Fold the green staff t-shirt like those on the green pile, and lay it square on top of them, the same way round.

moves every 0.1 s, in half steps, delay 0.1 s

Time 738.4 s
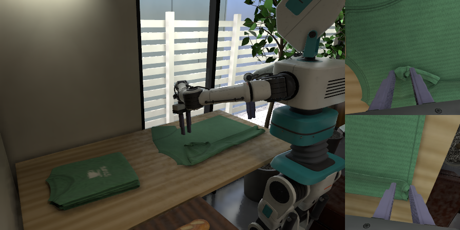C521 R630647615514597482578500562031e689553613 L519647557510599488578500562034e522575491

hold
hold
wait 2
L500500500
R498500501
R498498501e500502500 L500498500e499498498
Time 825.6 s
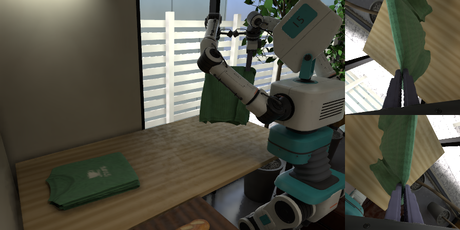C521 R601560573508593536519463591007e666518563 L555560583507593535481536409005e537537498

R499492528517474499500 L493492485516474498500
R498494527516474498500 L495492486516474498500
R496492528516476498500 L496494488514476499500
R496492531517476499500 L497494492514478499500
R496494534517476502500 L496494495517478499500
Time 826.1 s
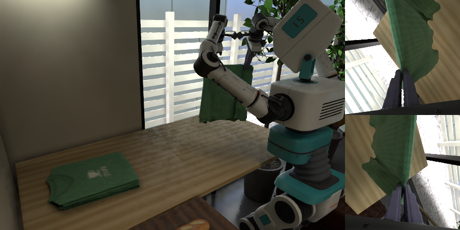C521 R600558581499586550497450586007e671516564 L553559579498587550503550413005e533539486

R494494535517476502500 L498494497517478499500
R492494536517476502500 L497494500517478499500
R490494540518476504500 L500494503518478501500
R491494544518476504500e533508533 L500496507518478501500
R491494547518476507500 L500496510518478504500
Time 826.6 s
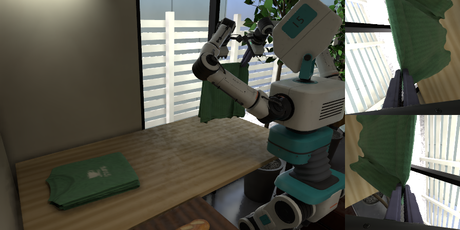C521 R598556591483577562479436574007e679515569 L552557579486577562521564426005e531540479

R488496550518476507500 L501496512518480504500
R488496550518476507500 L503494513518480504500
R486494548517478509500 L501494514521480504500
R486496548517478509500 L503496518519482505500
R486496548516478508500 L503498518518484507500
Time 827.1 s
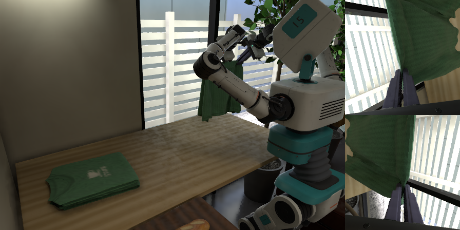C521 R594555605464564568470423556007e690518579 L553556583470564571531577444005e532539477

R485496547514480509500 L503498518516484508500
R487498543514480509500 L505498516515486506500
R488498537513482510500 L505498516515486506500
R488498537512484509500 L502498516513488507500
R488498534510484507500 L502500516510490507500e516482518
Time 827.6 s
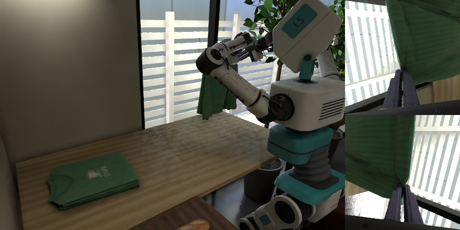C521 R591554617446551567468414540007e699524588 L554555588456551574532586460005e535535481

R489500531509486508500 L504500515510490507500
R491498527509488508500 L505498514510490507500
R491498524508488507500e520516513 L504498512509492506500
R493498523508490507500 L503498510508494504500
R495500519505492506500 L502500509506494505500
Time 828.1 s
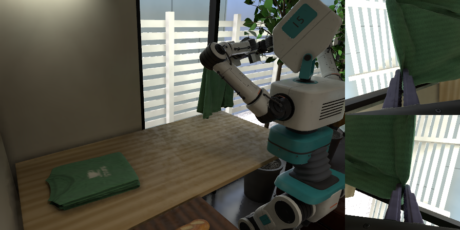C521 R588554625435542564470409529007e705530594 L555555592447541574530591471005e539531487

R494500515504494505500 L500500507505494504500
R494500512504494505500 L502500506505496504500
L500500503
R501500502
hold
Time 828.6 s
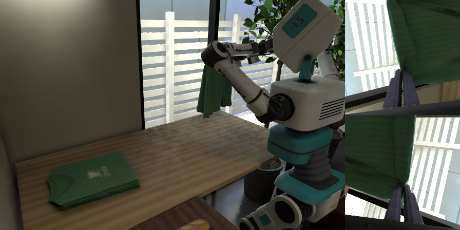C521 R587554628430538561472407525007e708534596 L555555594443537574528593475005e541530490

hold
hold
hold
hold
hold
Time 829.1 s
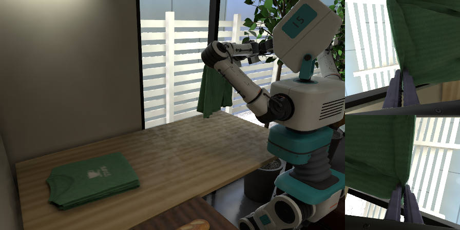C521 R587554628431538561472407525007e708534596 L555555594443537574528593475005e541530490

hold
hold
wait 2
B499500502
B492500512
B480500528
